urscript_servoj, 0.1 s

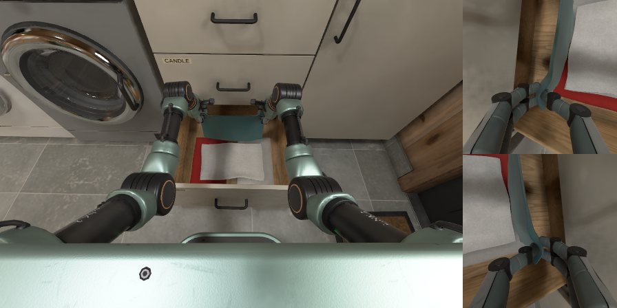R joints 31 -8 67 1 -71 6, 681 -131 351, 44 16 -88, 90 -10 43, 0, tips 0 -8 145, 12 5 147, -12 6 147. L joints 33 -9 63 2 -70 4, 686 119 350, 43 -18 -88, -90 -6 -43, 0, tips 0 8 145, 12 -6 146, -12 -6 146. Torso joints 251. Base. Head 0 60. Camera 120 0 995, 50 0 -87, 0 -100 0
servoj([0.5452, -0.1469, 1.1624, 0.0170, -1.2375, 0.1082]) # right
rq_move(255) # right
set_thumb([0.000, -0.008, 0.145]) # right
set_index([0.012, 0.005, 0.147]) # right
set_middle([-0.012, 0.006, 0.147]) # right
servoj([0.5779, -0.1566, 1.1074, 0.0302, -1.2270, 0.0716]) # left
rq_move(255) # left
set_thumb([0.000, 0.008, 0.145]) # left
set_index([0.012, -0.006, 0.146]) # left
set_middle([-0.012, -0.006, 0.146]) # left
set_torso([0.251])
set_base([0.000, 0.000, 0.0000])
set_head([-0.0017, 1.0473])

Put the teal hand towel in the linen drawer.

servoj([0.5470, -0.1442, 1.1529, 0.0199, -1.2346, 0.1078]) # right
set_thumb([0.000, 0.025, 0.123]) # right
set_index([0.012, -0.022, 0.131]) # right
set_middle([-0.012, -0.020, 0.131]) # right
servoj([0.5761, -0.1544, 1.1039, 0.0332, -1.2209, 0.0693]) # left
set_thumb([0.000, -0.025, 0.123]) # left
set_index([0.012, 0.019, 0.131]) # left
set_middle([-0.012, 0.021, 0.131]) # left
